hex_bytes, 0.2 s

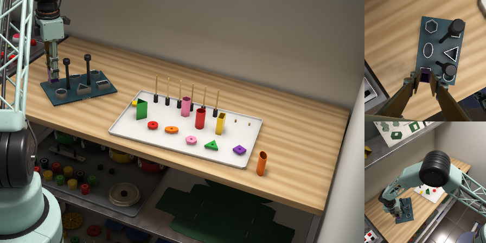R -451 1055 1806, 0 100 0, 49 0 -87, 30. Base. Camera 1987, 4 57 82, 100 -7 0

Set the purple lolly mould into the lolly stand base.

8008008008068067FDC43800800800
